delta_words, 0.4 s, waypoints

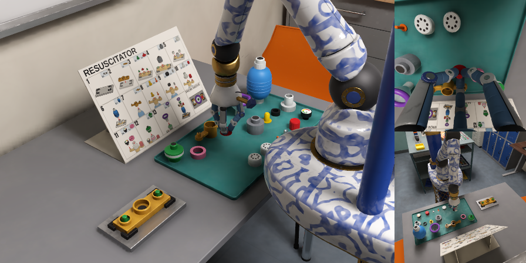R 58 738 1134, 0 100 0, -96 0 -28, 6, tips 0 -12 146, 8 5 146, -10 6 146. Base. Camera 833, -2 55 83, 100 3 0

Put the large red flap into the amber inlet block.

R left 94 up 24 near 113 tipnear 1 cw 2 close 6t500511494i486491491m515492491 B500500500
